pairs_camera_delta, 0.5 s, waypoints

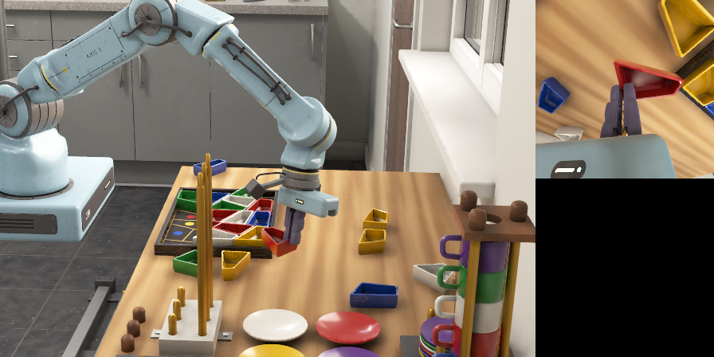R 41 99 1549, -13 97 19, -73 -23 64, 4. Base. Camera 678, 1 -95 -33

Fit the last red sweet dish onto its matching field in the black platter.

position x=-91 y=-35 z=+97 rotation rx=-0.1 ry=+52.2 rz=+18.2 grip=-4 | base forward=+0 left=+0 turn_left=+0.0
